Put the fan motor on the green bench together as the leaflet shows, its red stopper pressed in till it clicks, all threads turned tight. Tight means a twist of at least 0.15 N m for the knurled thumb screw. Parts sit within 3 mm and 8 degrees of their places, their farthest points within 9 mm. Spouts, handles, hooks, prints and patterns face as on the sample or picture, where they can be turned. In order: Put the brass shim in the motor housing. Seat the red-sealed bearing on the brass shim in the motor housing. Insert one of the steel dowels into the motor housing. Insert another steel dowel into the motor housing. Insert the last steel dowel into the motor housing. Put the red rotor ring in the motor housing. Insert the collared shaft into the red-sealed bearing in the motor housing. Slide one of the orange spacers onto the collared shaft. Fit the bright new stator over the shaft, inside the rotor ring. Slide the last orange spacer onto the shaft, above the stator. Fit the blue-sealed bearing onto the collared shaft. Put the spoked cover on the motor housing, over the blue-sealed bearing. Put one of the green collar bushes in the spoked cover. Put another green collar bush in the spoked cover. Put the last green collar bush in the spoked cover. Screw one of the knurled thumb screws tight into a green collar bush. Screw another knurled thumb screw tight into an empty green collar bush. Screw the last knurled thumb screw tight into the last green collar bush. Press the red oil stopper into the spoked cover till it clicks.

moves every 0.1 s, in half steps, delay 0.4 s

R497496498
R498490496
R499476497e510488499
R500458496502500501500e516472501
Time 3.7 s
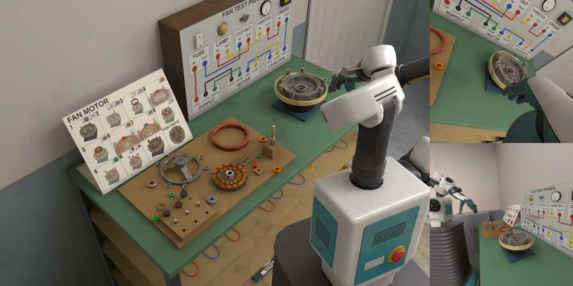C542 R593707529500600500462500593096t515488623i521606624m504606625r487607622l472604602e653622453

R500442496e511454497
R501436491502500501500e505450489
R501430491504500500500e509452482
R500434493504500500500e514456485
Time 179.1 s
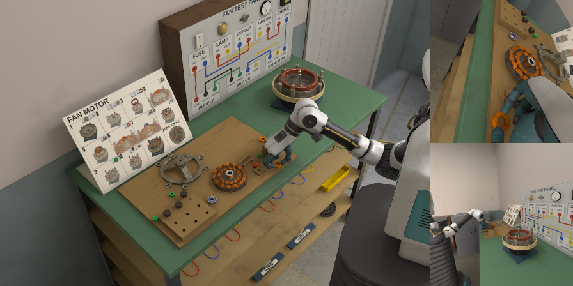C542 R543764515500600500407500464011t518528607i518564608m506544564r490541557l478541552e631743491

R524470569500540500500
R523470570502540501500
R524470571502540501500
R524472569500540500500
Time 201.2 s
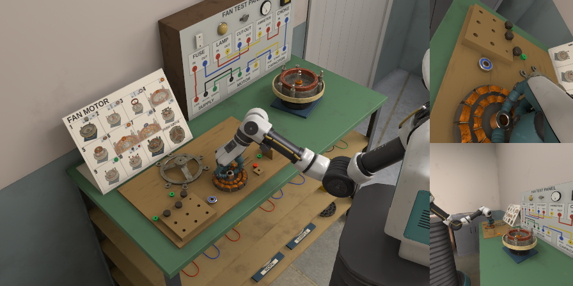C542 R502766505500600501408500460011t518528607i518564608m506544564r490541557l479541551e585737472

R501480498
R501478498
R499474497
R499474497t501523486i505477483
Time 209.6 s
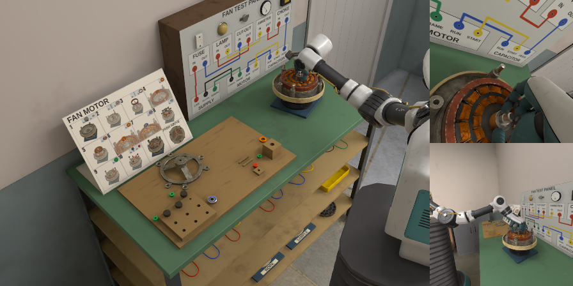C542 R575743614501600501479499598011t517528608i517564609m506545563r490543556l478542551e621713521

hold
R501498494
R501504494499500502500
R502512492
R502520492
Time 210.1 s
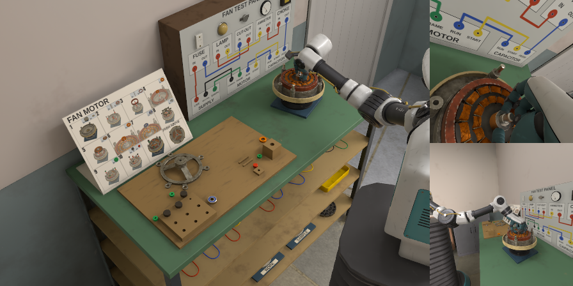C542 R575743614501600501479499598011t517528608i517564609m506545563r490543556l478542551e621713521

R502526492t500522487i505476483
R502532492
R501538491
R502542489t503522488i504476486
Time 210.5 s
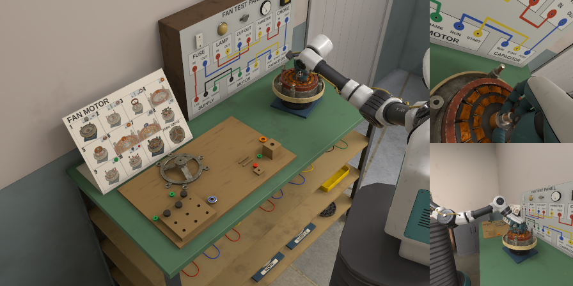C542 R575743614500600502479498598011t517529607i517564608m506545563r490543556l478542551e622713521

hold
R501542491
hold
hold
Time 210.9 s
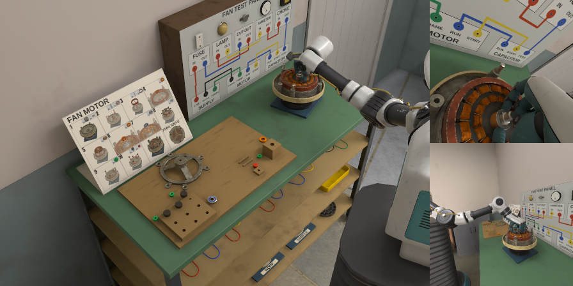C542 R575744614499600503479497598011t517529606i518565608m506545563r490543556l478542551e622713521

R500530493
R500520493
R500508493495500497500
R500504493t502517492i503481490
R500502493t501506497i501493497
Rt500499500i501501500
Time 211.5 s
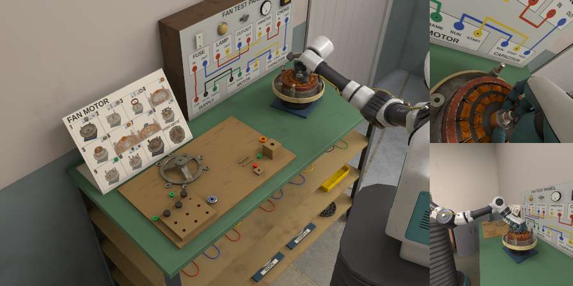C542 R576744613499600503479497598011t517529606i519565608m506545563r490543556l478542551e622713521

Rt500496500i501503500
Rt499494501i500505500
Rt499492500i499507500m500499505r500498504l501498502
Rt499492501i498507500m500499506r500499503l501497503
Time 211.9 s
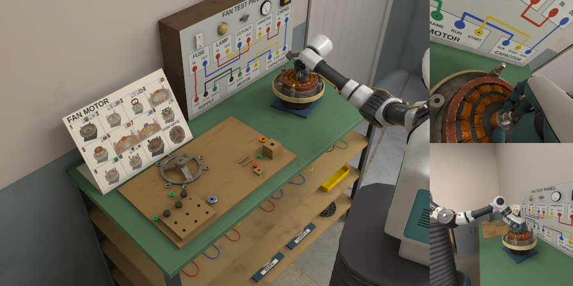C542 R575744614500600501479499598011t517529606i517565608m506545563r490543556l478542551e622713521

Rt499494501r500498507l500498505
R500500496t499495501i498504500m500500503
R500490496m500500504r500500504l500500503
R500476496t499494501m500500505r500500502
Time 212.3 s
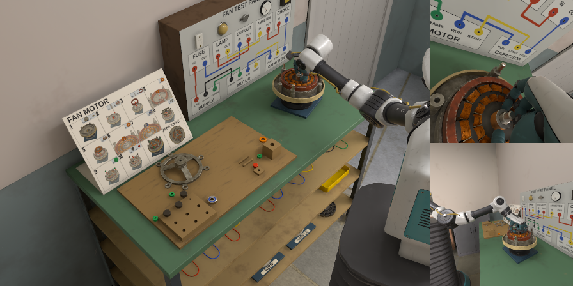C542 R576743613500600501479500598018t517524606i518570608m506544564r490542557l478541552e622713521

R500446496500496500500t500496501i499502501m500500503r500500502l501500502
R500424493500488500500t500501500i500497500m500500502l501500502
R489426477500478500500t501508498i502491497m500500499r500500499l501500500
R474448458500470500500t500502500i500499500m500500501r500500501l500500501
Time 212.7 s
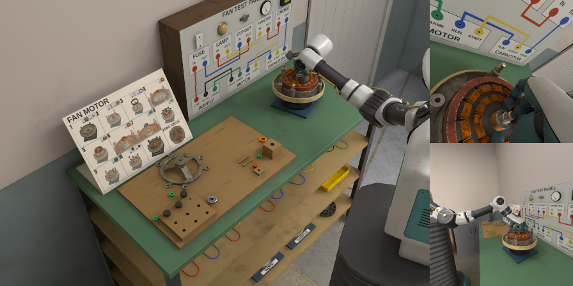C542 R576743613500600500479500598020t517523606i517571607m506544569r490540563l478539556e622713521

R458486439500466500500
R449516426500464500500i499504502
R444536419499462502500m500500501
R444538419499462502500i500501500
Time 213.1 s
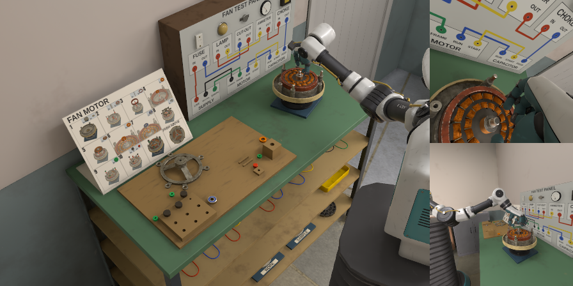C542 R575731612500600500472500596021t516521606i517570607m506544573r490540565l479539559e623709524

R445540417499462502500
R444538419499462502500
R443540418499462502500
R444538419499462502500
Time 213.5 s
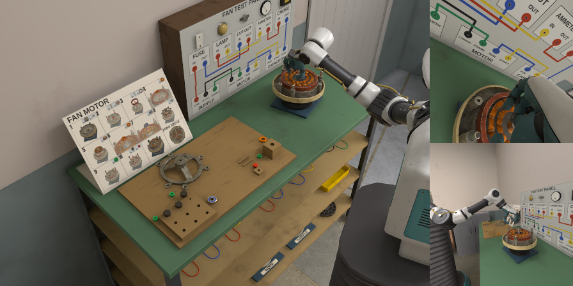C542 R565733598501600500449500586022t516521607i517572608m506544574r490540566l479539559e629713522

R444540419500462500500
R444538419500462500500
R444540419500462500500
R445542422499464502500
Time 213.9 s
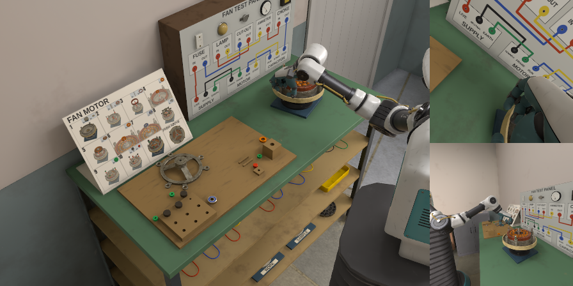C542 R554742582500600500428500569022t516521607i517573608m506544574r490540566l479539559e629721516

R451548430499468502500
R460550443500474500500
R477544465500484500500
R492530483500492500500
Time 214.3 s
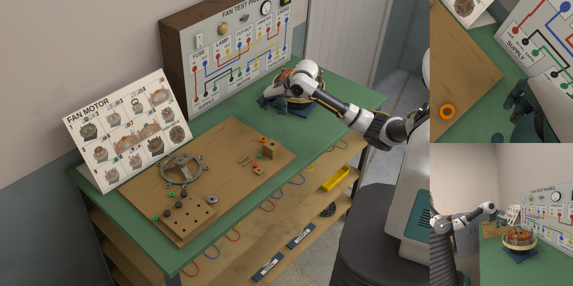C542 R542750565500600500412500547022t516521607i517573608m506544574r490540566l479539559e624729509

R500516496
hold
R499496497
hold
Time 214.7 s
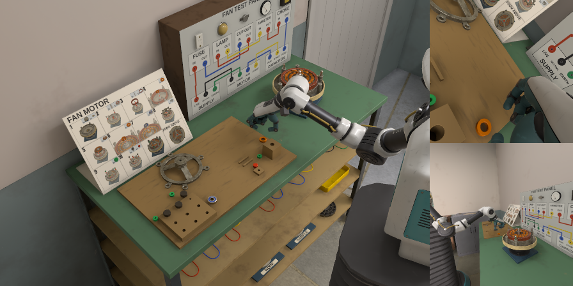C542 R534761554500600500405500530022t516521607i517573608m506544574r490540566l479539559e618735501

hold
hold
R503506499
R504518498
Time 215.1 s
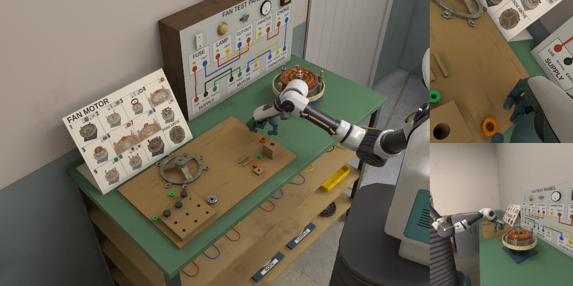C542 R534763554500600500404500529022t516521607i517573608m506544574r490540566l479539559e618736500

R504528498
R504530498
R504526498
R502520497
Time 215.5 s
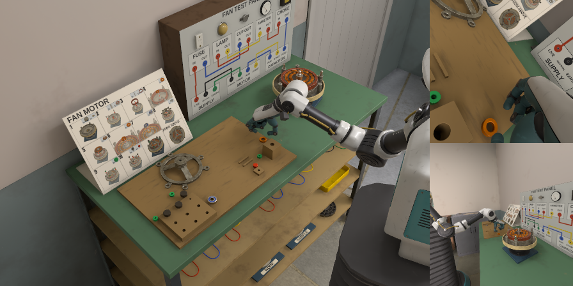C542 R534764554500600500404500529022t516521607i517573608m506544574r490540566l479539559e618736500

hold
R499502497
hold
Rt501505500i501495500
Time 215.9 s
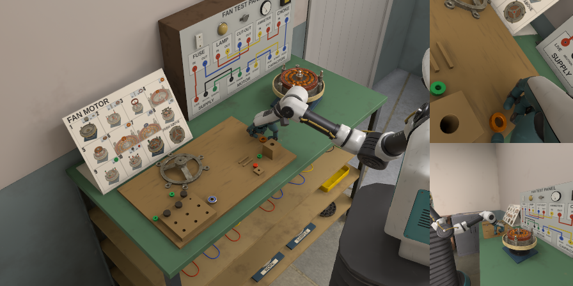C542 R535770554500600500404500529022t516521607i517573608m506544574r490540566l479539559e618737499

hold
Ri501495500
Ri500495500
R502496497t500501500i500495500
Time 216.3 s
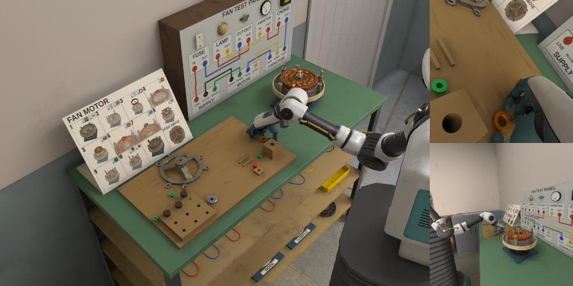C542 R534772554500600500404500529022t516521607i517573608m506544574r490540566l479539559e618737498

Rt500502500i500495500
Rt500499499i500499499
R501496498t500503498i500497498m500500498r500500498l500500499
Rt500506497i501495497m500500497r500500497l501500497
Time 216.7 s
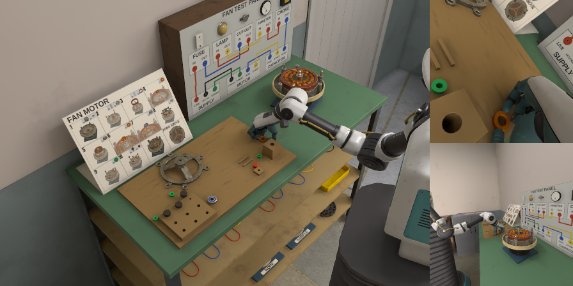C542 R534772554500600500404500529014t517526607i518566608m506544574r490540566l479539559e618737498

Rt500507498i501494498m500500497
Rt501507498i502492497m500500497r500500497l501501497
Rm500500497r500500497
Ri501491497m500500497r500500497l500500498
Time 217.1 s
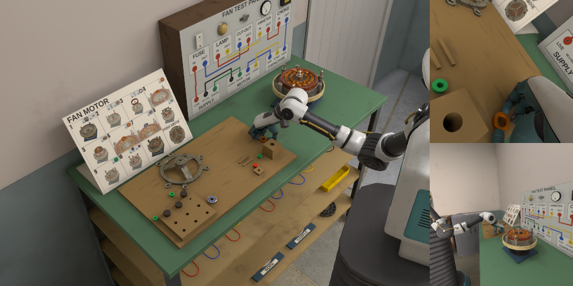C542 R535772554500600500404500529012t517527606i518564607m506544573r490541565l478539559e619737498

Rm500500497r500500497l500500498
hold
R501494498i502491496m500500497r500501497l500501498
R501484498
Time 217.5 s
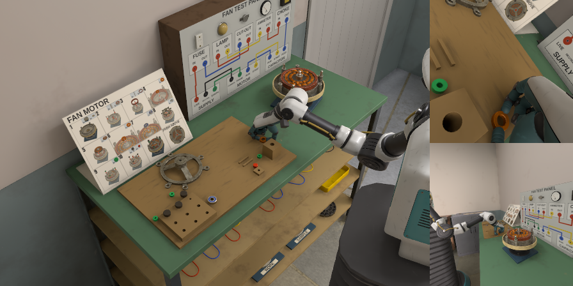C542 R535772554500600500404500529011t518528606i518564608m506544570r490540562l479540555e619737498

R503472499500502500500m500500497l500501498
R510454513500510500500m500501498r499501498
R523440531500518500500
R538432549500528500500
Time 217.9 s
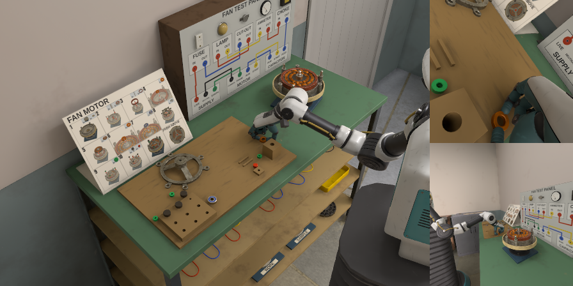C542 R535771554500600500404500529011t518528607i518564608m506544566r490541559l479540553e619737498

R546432559500534500500
R551432566500536500500
R548432567500536500500
R548432567500538500500
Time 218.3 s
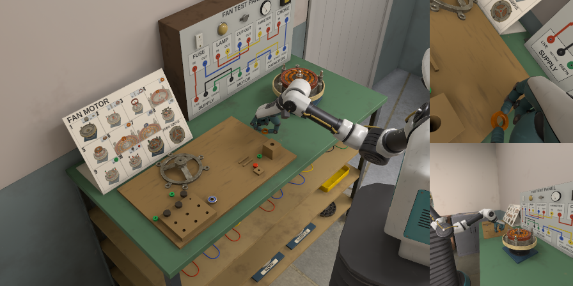C542 R538762558500600500407500537011t518528607i518564608m506545563r490542556l478541551e620735502

R547434564501538498500
R549432565501538498500
R551434566500538500500
R549434565500536500500
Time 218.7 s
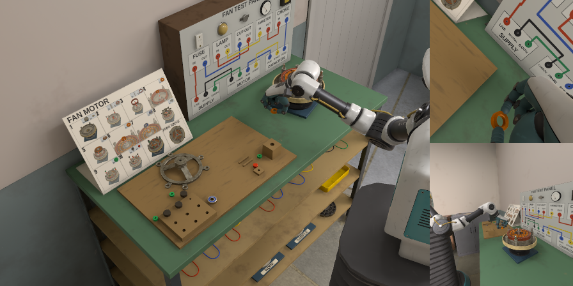C542 R547749572499600499420500559011t518528607i518564608m506545563r490542556l478541551e626728510

R549434565500536500500
R549432565501536498500
R550432564503538499500
R548434563503538499500
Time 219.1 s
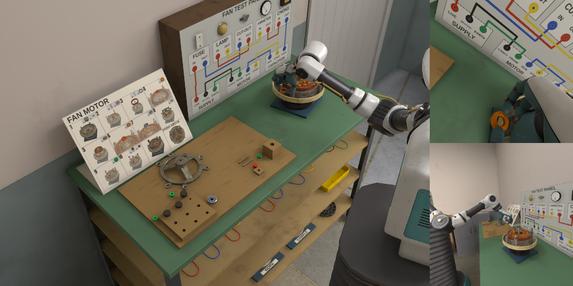C542 R556738584500600499436500577011t518528607i518564608m506545563r490542556l478541551e629719518

R547440562500538500500
R543462557500536500500
R536492548501534498500
R523532531501530498500
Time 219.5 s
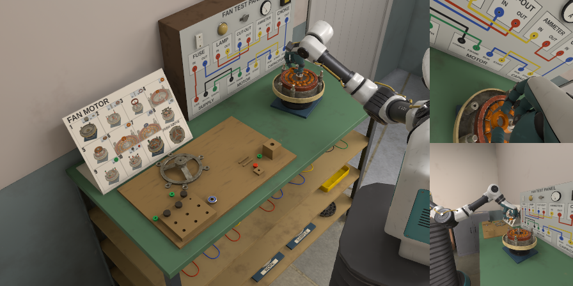C542 R566725599499600500458500591011t518528607i518564608m506545563r490542556l478541551e625711523

R512556515501524498500
R506556501503514499500
R504536498503508499500
R502514497
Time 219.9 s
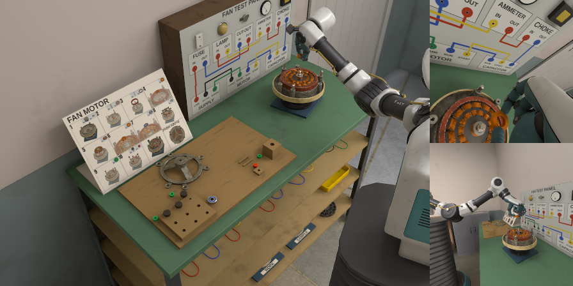C542 R575719612499600499485501599011t518528607i518564608m506545563r490542556l478541551e617705525

hold
hold
R500496496
hold
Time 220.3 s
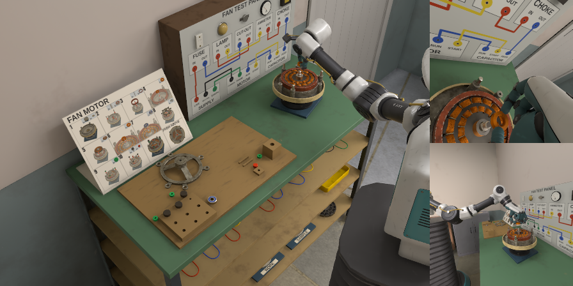C542 R576729614500600500495500600011t518528607i518564608m506545563r490542556l478541551e617708524

R500498496
R500502496
R499508497498500499500t498506498i501490495m500501499r500501500l500501500
R499510497
R499508497499498497500
R500508496
